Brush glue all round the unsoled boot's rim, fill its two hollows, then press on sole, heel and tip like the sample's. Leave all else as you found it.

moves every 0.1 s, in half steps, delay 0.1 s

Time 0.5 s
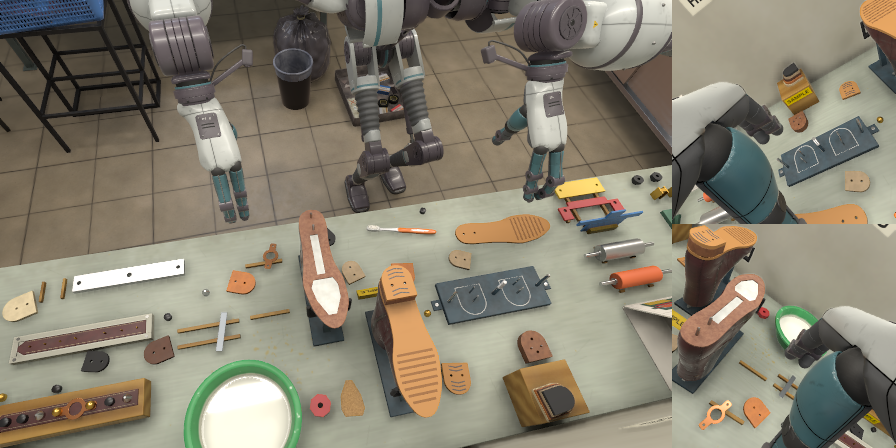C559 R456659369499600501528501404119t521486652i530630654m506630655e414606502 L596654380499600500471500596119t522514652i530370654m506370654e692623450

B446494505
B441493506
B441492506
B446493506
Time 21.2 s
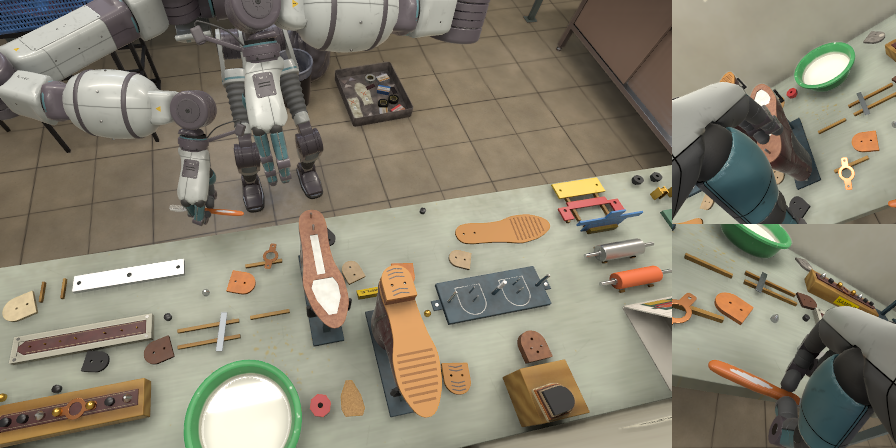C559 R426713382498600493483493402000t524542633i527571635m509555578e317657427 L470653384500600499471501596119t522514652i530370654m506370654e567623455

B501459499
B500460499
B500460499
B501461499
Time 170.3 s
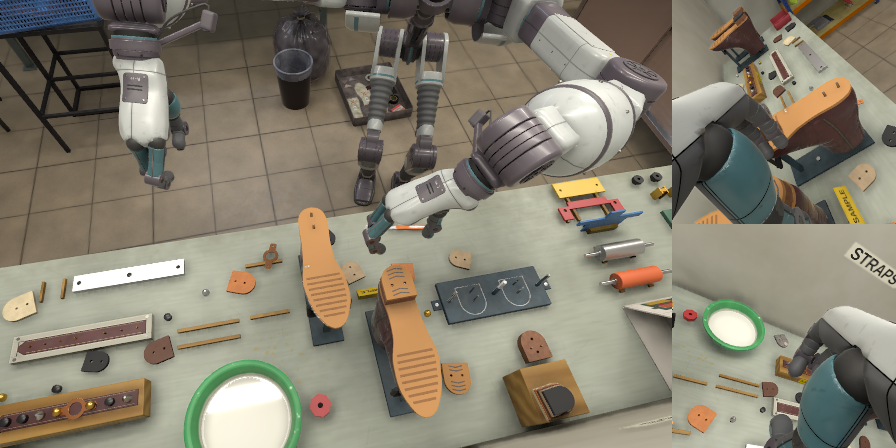C559 R437633358500600500493500400030t524524633i524593635m509554592e418626485 L537656339501600495598500521074t522489654i530393655m506396655e648636409

L605508479t500494500i500504500m500503499e568514515
L605522479497500500500t500499500i500501500m500500499e568518515
L601530477497500500500t500497500i500503500m500501500e571522521
L597542478497500500500t500501500i500499500m500499501e562528518
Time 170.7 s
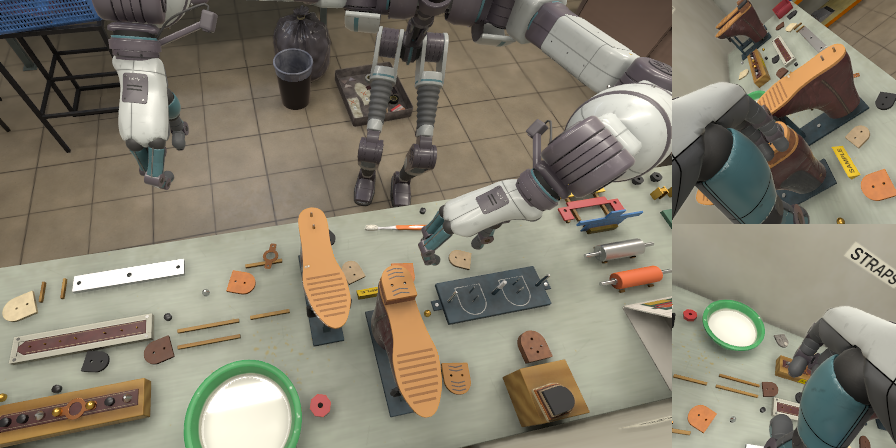C559 R437633358500600500493500400030t524524633i524593635m509554592e418626485 L560657334502600493598500522067t522485654i530398655m506399654e664638413

L591556477499498498500e558536519
L586560474496498498500i500499500m500499500e551536517
L582568472e547536518
L578574471497500500500e539538514
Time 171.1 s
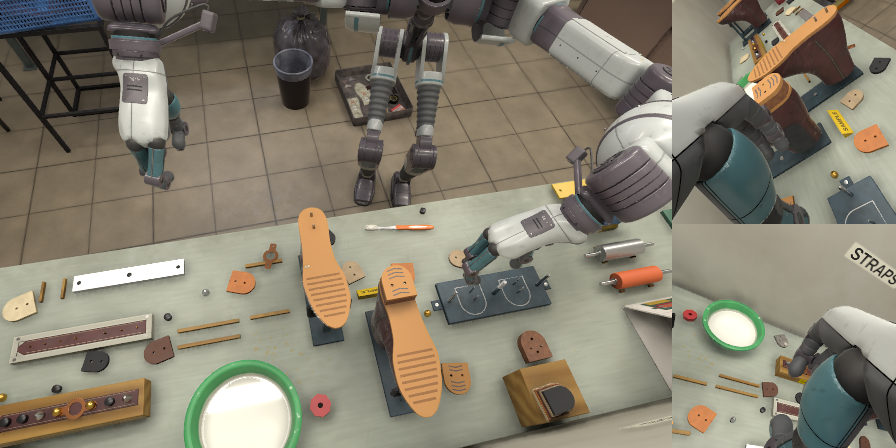C559 R437633358500600500493500400030t524524633i524593635m509554592e418626485 L580667329502600491597500523067t522486654i530398655m506398655e677645417

L572576465497500500500e530540514
L568576460e521534509
L567578459497500497500
L565578455
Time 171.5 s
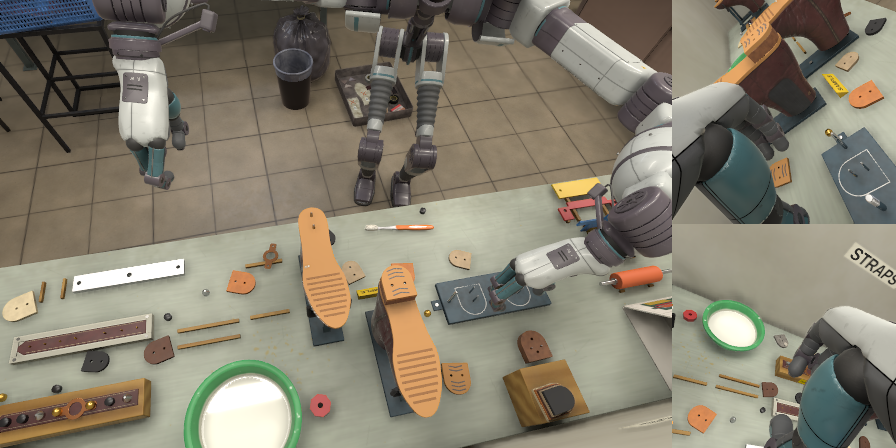C559 R437633358500600500493500400030t524524633i524593635m509554592e418626485 L599684321502599488597500523068t522486654i530398655m506398655e684653420

L560576454497500500500
L558578454
L549572458e486526493
L537562466
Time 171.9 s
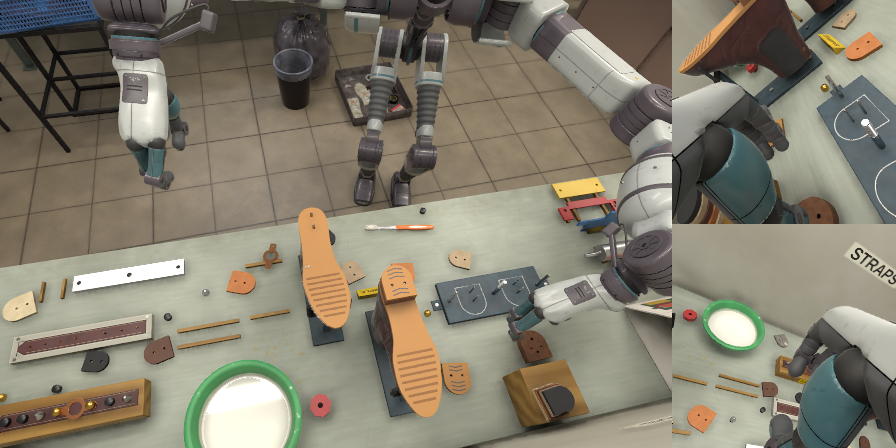C559 R437633358500600500493500400030t524524633i524593635m509554592e418626485 L612701311503599487597500522068t522486654i530398655m506398655e684662420

L525544476
L517532486
L508514494
hold
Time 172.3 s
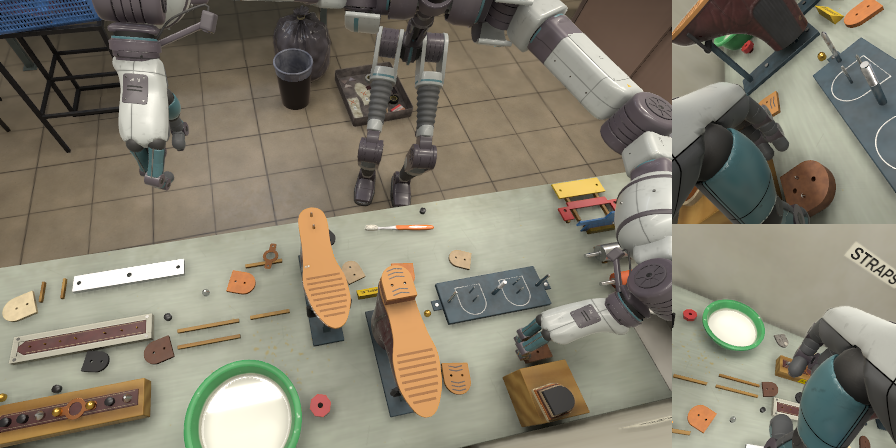C559 R437633358500600500493500400030t524524633i524593635m509554592e418626485 L619712306503599487597500522068t522486654i530398655m506398655e681666419

hold
L500506500
L500512500
L501520502
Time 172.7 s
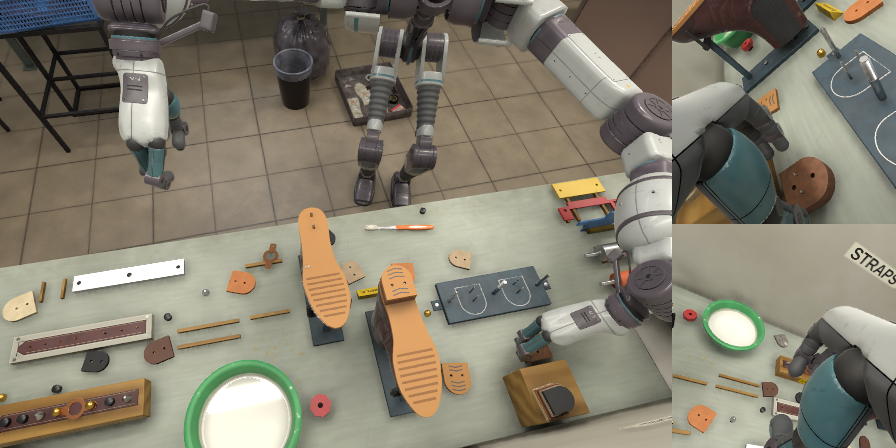C559 R437633358500600500493500400030t524524633i524593635m509554592e418626485 L619712305503599486597500523068t522486654i530398655m506398655e681666419

L501524502
L500526500
L500522500
L500518500
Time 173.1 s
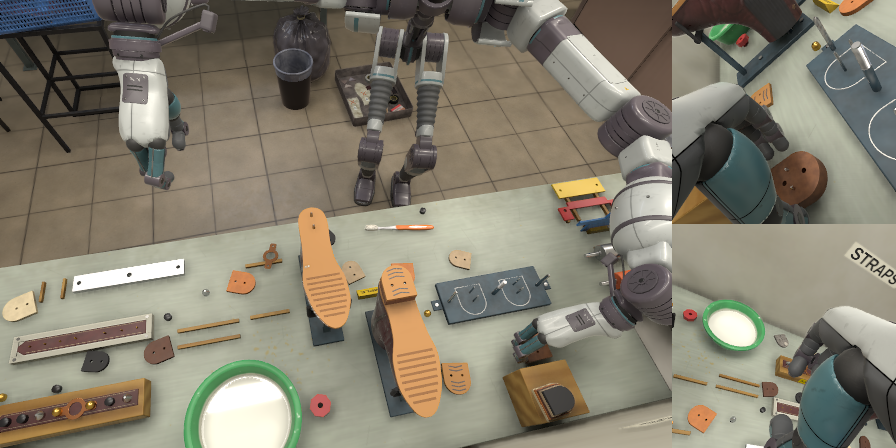C559 R437633358500600500493500400030t524524633i524593635m509554592e418626485 L619717306503599486597500523068t522486654i530398655m506398655e681669419

L500512500
L500506500
hold
hold
